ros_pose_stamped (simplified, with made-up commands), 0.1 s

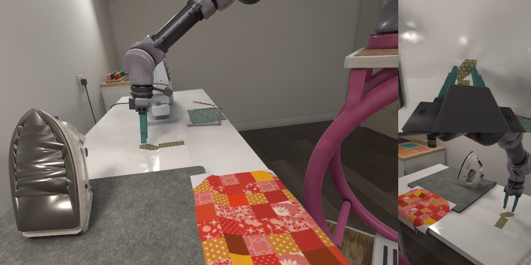R 850 401 779, 8 9 -99, 72 -69 0, 34. Camera 250 836 1050, 60 -72 -35, -79 -61 -8
pose: {position: {x: 0.8499, y: 0.4013, z: 0.7793}, orientation: {x: -0.918, y: -0.392, z: -0.056, w: 0.023}}
gripper: {position: 0.0344}

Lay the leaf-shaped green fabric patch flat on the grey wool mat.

pose: {position: {x: 0.8519, y: 0.3988, z: 0.7647}, orientation: {x: -0.918, y: -0.391, z: -0.056, w: 0.023}}
